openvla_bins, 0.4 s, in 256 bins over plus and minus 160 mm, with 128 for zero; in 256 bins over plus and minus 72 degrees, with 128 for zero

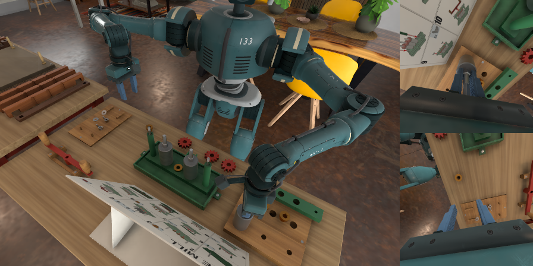R -264 -150 808, -4 70 71, -53 59 -61, 46. L 126 206 586, -5 70 71, 22 -69 69, 16. Base. Camera 1475, 5 -70 -72

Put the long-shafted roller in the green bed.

128 128 128 128 128 128 107 128 125 125 128 128 128 0 128 128 128
